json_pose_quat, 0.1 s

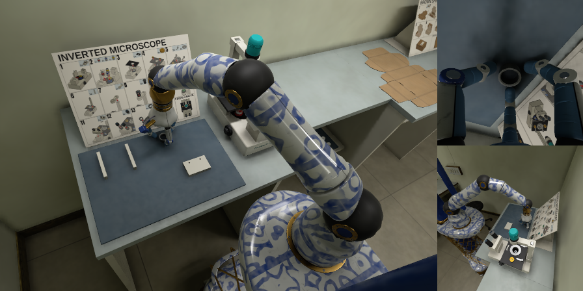R 588 226 22, 1 0 -100, 100 2 1, 46, tips 0 -31 146, 27 16 146, -27 16 146. Base. Camera 11 409 754, 50 -37 -78, -44 -89 14
{"arm": {"position": [0.588, 0.226, 0.022], "rotation": [0.001, 0.702, 0.713, 0.003], "gripper": 0.046, "thumb": [0.000, -0.031, 0.146], "index": [0.027, 0.016, 0.146], "middle": [-0.027, 0.016, 0.146]}, "base": [0.000, 0.000, 0.000]}

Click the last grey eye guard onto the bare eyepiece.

{"arm": {"position": [0.587, 0.226, 0.022], "gripper": 0.031, "thumb": [0.000, -0.021, 0.146], "index": [0.019, 0.011, 0.146], "middle": [-0.018, 0.010, 0.146]}}
